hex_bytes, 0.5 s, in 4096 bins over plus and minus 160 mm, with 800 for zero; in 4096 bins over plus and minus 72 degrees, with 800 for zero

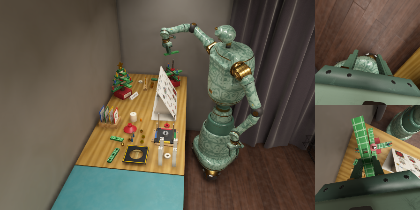R 112 825 2109, 22 97 13, 50 0 -86, 28. L 661 1458 1381, 9 98 -18, -97 5 -25, 54. Base. Camera 1954, 0 56 83, 100 0 0

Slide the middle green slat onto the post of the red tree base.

77A7EB9307F77FA81DFFF80080080080080080082C800800800
